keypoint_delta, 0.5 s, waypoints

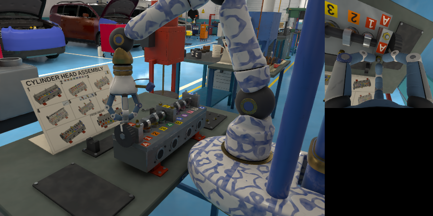R -114 324 703, 2 99 -14, -73 -8 -68, 18, tips 0 -17 132, 15 9 132, -15 8 133. Base. Camera 507, 1 37 93, 100 -2 0

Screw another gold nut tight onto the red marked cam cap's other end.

R501500499466502508534498494t500501499i500500500m501499500 B500500500
